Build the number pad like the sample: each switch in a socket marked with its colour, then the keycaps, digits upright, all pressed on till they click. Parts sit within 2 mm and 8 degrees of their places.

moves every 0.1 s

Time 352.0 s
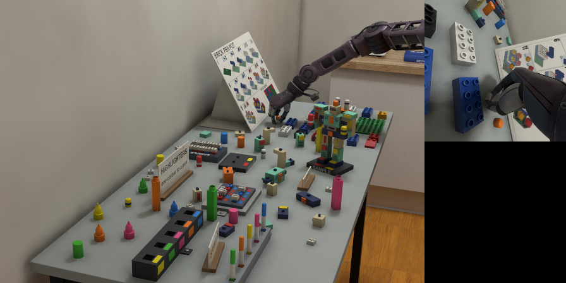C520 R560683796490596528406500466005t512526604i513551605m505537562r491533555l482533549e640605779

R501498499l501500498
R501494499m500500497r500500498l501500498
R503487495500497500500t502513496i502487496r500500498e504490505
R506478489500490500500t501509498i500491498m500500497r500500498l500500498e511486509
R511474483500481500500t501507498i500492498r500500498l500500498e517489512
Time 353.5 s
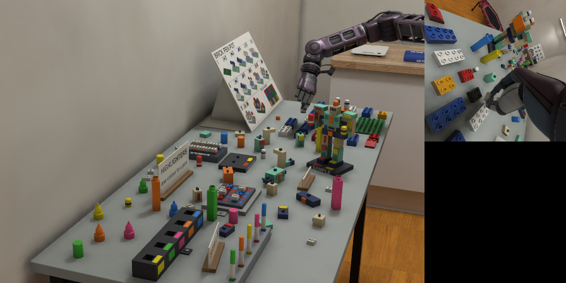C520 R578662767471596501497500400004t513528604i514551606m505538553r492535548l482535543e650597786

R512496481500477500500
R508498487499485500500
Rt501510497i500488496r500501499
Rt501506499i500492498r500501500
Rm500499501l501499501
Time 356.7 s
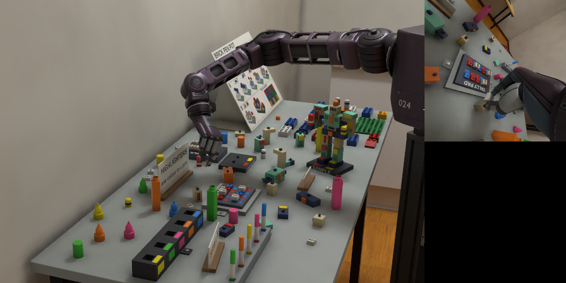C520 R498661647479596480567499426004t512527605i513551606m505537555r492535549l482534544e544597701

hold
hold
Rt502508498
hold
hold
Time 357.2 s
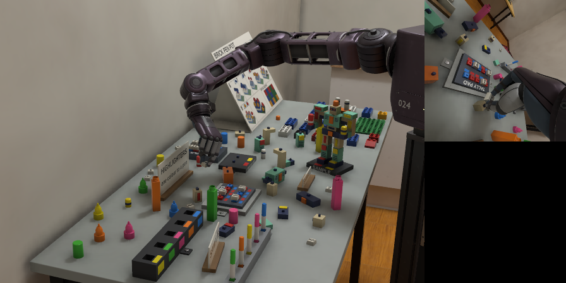C520 R498662646479596480567499426004t513527605i513551606m505537555r492535549l482534544e544597701

R508503495500492500500
R516508490500483501500
R523516486501476501500
R525521485501473500500
R522521487500476500500
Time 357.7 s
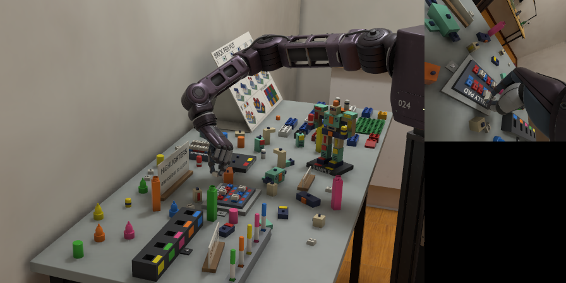C520 R506668641485596475587500450004t514527605i513551606m505537555r492535549l482534544e541601696

R516517491500482500500
R510510495500490500500
hold
hold
hold
hold
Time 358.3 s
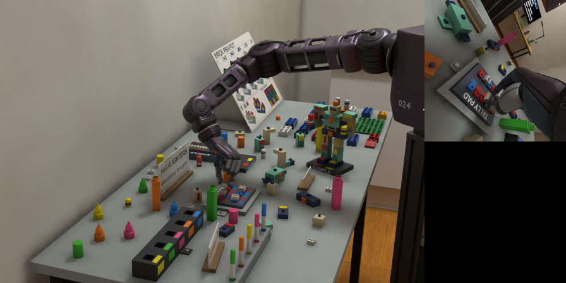C520 R511673639490596473594500466004t514527605i513551606m505537555r492535549l482534544e540603693

R501502500499500500500
R501505500497499501500
R501506500
R501506500
R501504499
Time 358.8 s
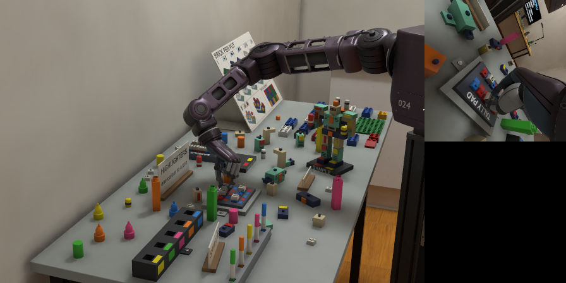C520 R511675639489595470594500466004t514527605i513551606m505537555r492535549l482534544e540605693

R501502499
hold
hold
Rt500506498i501494498
Rt500502499i500498499
Rt500499500i500501500
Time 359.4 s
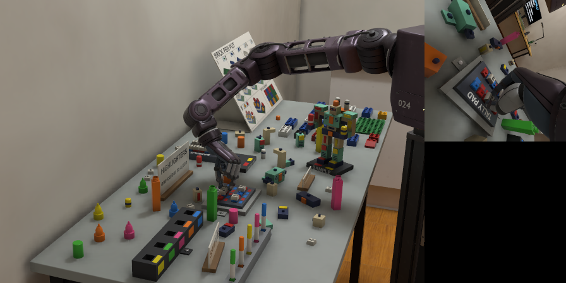C520 R511676639489595470594500466005t514526605i513551606m505537555r492535549l482534544e540605693

Rt500497500i500503500
Rt500495500i499505500
Rt500491499i500510499m500500502r500499502l500500501
Rt500495500i500507500m500500503r500499504l500500503
Rt499498500i500504500m500500503l500499503
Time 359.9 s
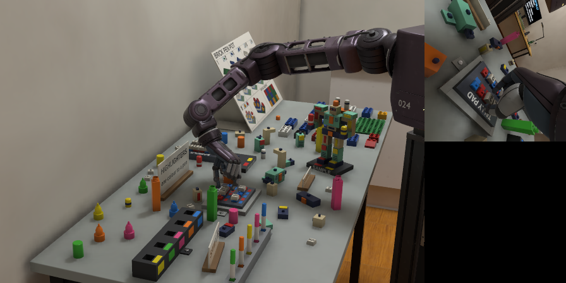C520 R511676639489595470594500466017t513518604i513560606m505537556r492534551l482534545e540605693

Rm500500505r500500503
R500493500i500499500m500500505l500500501
R500486500501500500500m500499503r500500502l500500501
R498488500507501500500m500500502l500499503
R495495500513502501500
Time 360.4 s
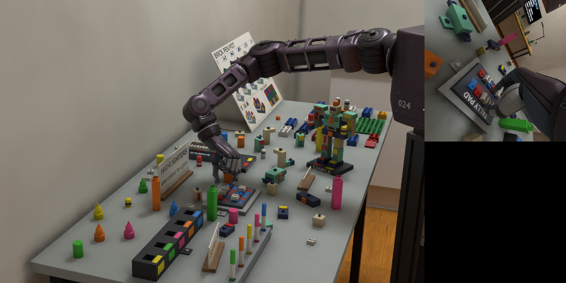C520 R510672639489595472594501466017t513519605i513560606m505536562r492534554l482534548e540603693

R494499499515502501500r500500501
R494499499516502501500e491494484
R494499499516502501500e490492482
R494499500515501501500e490493480
R497502500510501500500e494496486
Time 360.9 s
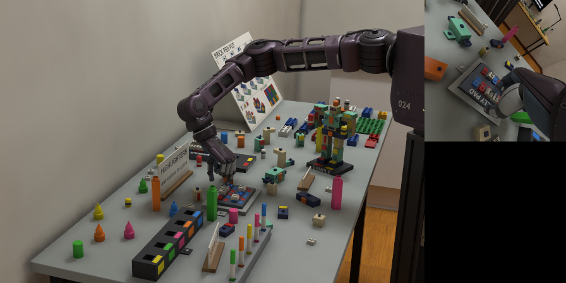C520 R506672640487599502593513465017t513519605i513560606m505536562r492534555l482533550e535601685

R500504500
R501507500
R501509500e499501496
R501513501e499501496
R499516501e499502495
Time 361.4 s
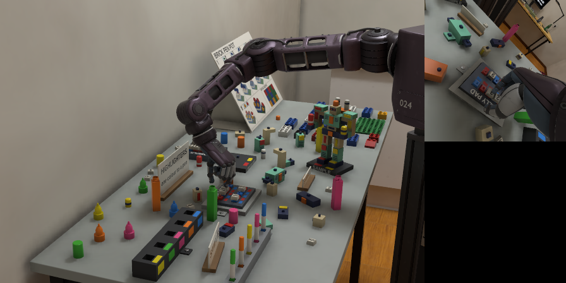C520 R507673640488599505593513465015t513519605i513557605m505536562r492534555l482533550e534600682

R498515501i499504501
hold
Ri499507502
Ri499508502
R497512501i498509503
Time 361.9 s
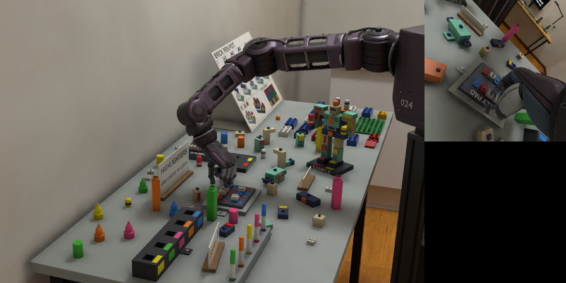C520 R507674640489599504593512465014t513519605i513555603m505537562r492534555l482533550e534600681

R499502501i498510503
R500491500500501501500i498511503e501490507
R498482500497508494500e498486501
R494474502495517489500i500502500e498486499
R489467505495525491500i501496499e502486508
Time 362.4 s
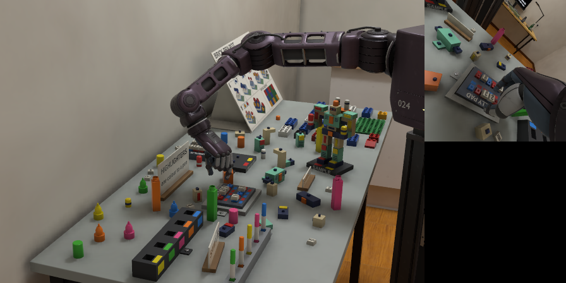C520 R506668640497600502588504453019t513519605i512565606m505537562r492534555l482533550e533595682

R486462507497529497500i501495499e506484520
R483459508499529500500i501496499
R481460508500526500500
R482468508500518500500
R485478506500509500500e501491499
